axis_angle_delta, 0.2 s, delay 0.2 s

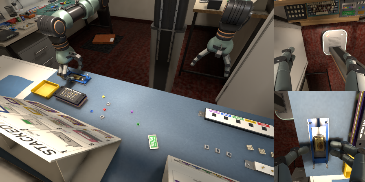R 400 -338 29, 1 0 -100, 100 -1 1, 50, tips 0 -34 131, 12 34 132, -12 33 132. L 173 263 62, -1 -1 -100, -13 -99 1, 126, tips 0 75 145, 12 -74 147, -12 -74 147. Base. Camera 757 152 471, -61 -27 -75, -37 93 -3

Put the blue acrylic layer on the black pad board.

right position: 0.0 0.0 -2.0; rotation: -0.15 -0.88 0.45 0.1; gripper: 5.0; thumb: 0.0 0.0 0.0; index: 0.0 0.0 -0.1; middle: 0.0 0.0 0.0
left position: 0.0 0.0 0.0
base: 0.0 0.0 0.0
